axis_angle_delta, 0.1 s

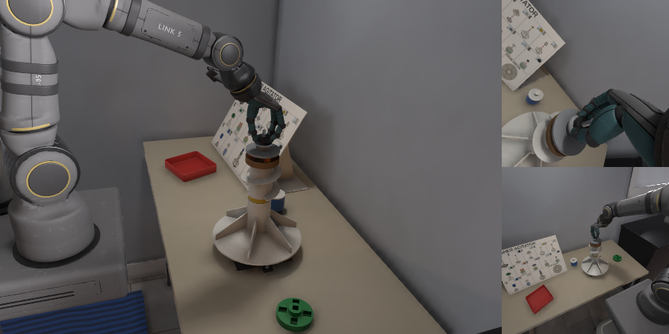R 487 78 306, -1 0 -100, 99 11 -1, 20, tips 14 22 104, 17 54 105, 4 56 105. Base. Camera 192 -678 657, 30 83 -47, 95 -31 5

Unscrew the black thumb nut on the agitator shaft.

position: 0.1 -0.3 0.1; rotation: 0.00 -0.03 1.00 24.5; gripper: 0.5; thumb: -0.3 1.5 -0.5; index: -0.1 -1.1 -0.4; middle: 0.0 -0.7 -0.2
base: 0.0 0.0 0.0
